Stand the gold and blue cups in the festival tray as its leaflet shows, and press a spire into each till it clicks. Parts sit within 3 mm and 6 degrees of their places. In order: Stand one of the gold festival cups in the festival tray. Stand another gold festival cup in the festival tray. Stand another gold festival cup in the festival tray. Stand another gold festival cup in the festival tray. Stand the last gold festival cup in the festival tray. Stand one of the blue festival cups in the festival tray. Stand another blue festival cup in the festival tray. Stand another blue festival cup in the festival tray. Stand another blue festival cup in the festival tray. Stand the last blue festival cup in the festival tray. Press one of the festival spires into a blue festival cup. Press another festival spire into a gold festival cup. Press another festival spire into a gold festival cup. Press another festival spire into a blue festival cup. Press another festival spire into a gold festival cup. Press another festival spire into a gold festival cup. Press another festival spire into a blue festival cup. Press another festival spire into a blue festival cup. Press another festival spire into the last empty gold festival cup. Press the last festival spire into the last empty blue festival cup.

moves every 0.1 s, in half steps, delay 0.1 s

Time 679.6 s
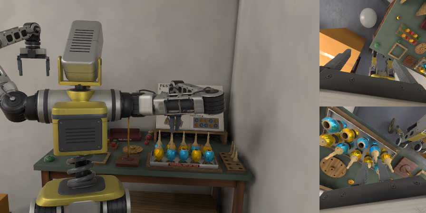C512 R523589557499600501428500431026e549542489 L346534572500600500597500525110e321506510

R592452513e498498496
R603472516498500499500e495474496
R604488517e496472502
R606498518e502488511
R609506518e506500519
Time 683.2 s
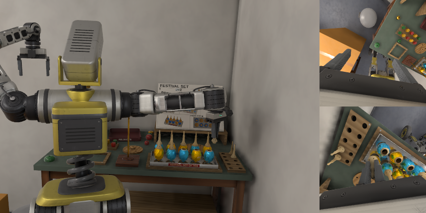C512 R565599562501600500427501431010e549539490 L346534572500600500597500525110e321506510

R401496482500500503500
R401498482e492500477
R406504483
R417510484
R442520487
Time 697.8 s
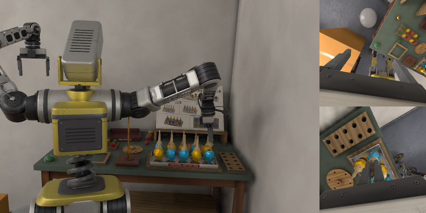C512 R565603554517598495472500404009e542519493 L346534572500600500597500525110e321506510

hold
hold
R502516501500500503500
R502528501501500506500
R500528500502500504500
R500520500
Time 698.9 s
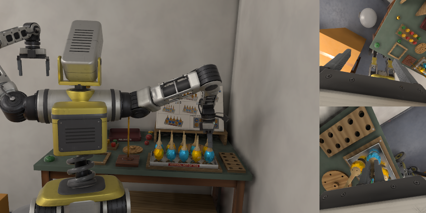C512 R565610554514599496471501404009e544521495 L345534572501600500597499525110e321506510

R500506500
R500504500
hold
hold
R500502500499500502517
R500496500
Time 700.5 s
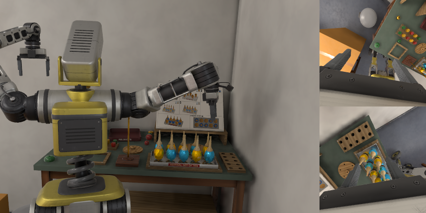C512 R565572552514599497472501404080e539519484 L346534572500600500597500525110e321506510

R506508482
hold
hold
hold
hold
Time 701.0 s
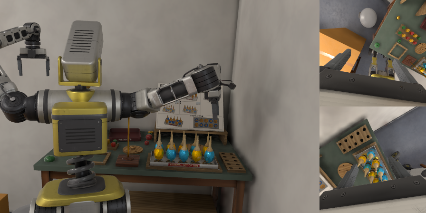C512 R567571548514599496472500404080e539521481 L346534572500600500597500525110e321506510

hold
hold
hold
hold
hold
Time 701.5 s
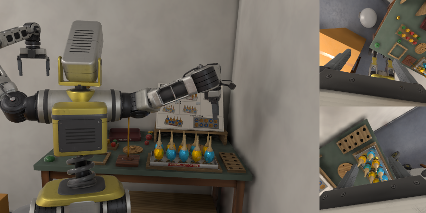C512 R567571548514599496472500404080e539521481 L346534572500600500597500525110e321506510

done
